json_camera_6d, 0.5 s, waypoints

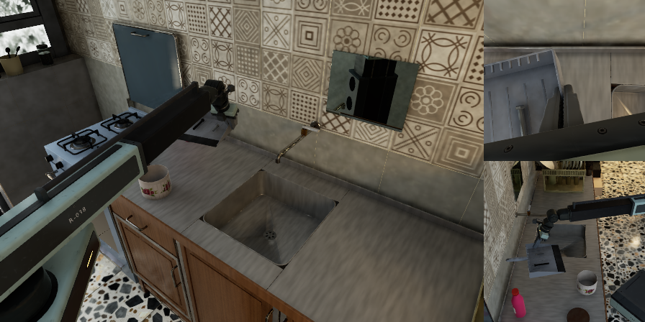R -46 -157 1493, 23 46 86, 91 20 -36, 3. Camera 1816, -4 -82 -57
{"arm": {"position": [-0.046, -0.157, 1.493], "rotation": [0.339, -0.864, 0.371, 0.912, 0.205, -0.356], "gripper": 0.003}}

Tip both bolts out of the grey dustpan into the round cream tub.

{"arm": {"position": [-0.126, -0.145, 1.476], "rotation": [0.137, -0.897, 0.421, 0.985, 0.078, -0.155], "gripper": 0.000}}
